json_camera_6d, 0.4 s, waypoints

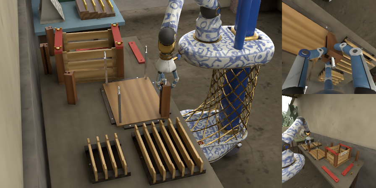R 111 -40 1724, 0 82 57, 30 54 -78, 27, tips 0 -14 144, 24 10 146, -22 9 146. Base. Camera 1953, 0 -80 -59
{"arm": {"position": [0.111, -0.040, 1.724], "rotation": [0.955, -0.168, 0.244, 0.297, 0.544, -0.785], "gripper": 0.027, "thumb": [0.000, -0.014, 0.144], "index": [0.024, 0.010, 0.146], "middle": [-0.022, 0.009, 0.146]}, "base": [0.000, 0.000, 0.000]}

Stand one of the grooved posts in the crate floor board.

{"arm": {"position": [0.111, -0.038, 1.725], "rotation": [0.955, -0.167, 0.245, 0.296, 0.543, -0.786], "gripper": 0.032, "thumb": [0.000, -0.017, 0.144], "index": [0.026, 0.011, 0.147], "middle": [-0.025, 0.011, 0.146]}, "base": [0.000, 0.000, 0.000]}
